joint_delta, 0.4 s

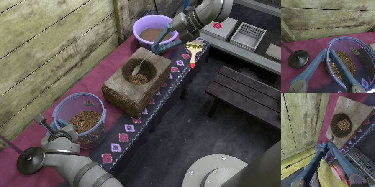R joints 94 41 -123 118 39 -51 3, 576 -100 302, 62 33 -71, -58 -41 -70, 0. L joints 38 28 -33 54 -120 40 -48, 763 298 159, 70 -35 -61, -45 -89 0, 9. Camera 306 434 850, 31 -49 -81, -85 -52 -2

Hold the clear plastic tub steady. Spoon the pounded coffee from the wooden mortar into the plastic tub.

R388554508471383517561499 L500500499501499499497491
